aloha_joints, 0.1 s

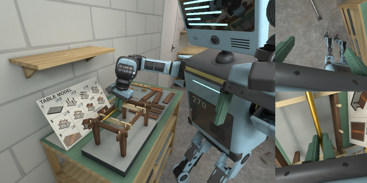R joints 113 43 -86 108 -96 101 24, 488 -229 216, 14 -18 -97, 62 -75 23, 9. L joints 151 55 -95 98 120 -115 49, 400 318 440, 0 0 -100, 0 -100 0, 110. Torso joints 470. Base. Camera 662 416 621, -37 -83 -43, -92 40 1
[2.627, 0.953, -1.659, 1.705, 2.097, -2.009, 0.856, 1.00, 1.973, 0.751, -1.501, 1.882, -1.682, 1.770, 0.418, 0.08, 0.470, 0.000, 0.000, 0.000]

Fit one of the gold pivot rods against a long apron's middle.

[2.627, 0.954, -1.659, 1.706, 2.097, -2.009, 0.857, 1.00, 1.966, 0.751, -1.504, 1.882, -1.689, 1.766, 0.428, 0.00, 0.470, 0.000, 0.000, 0.000]
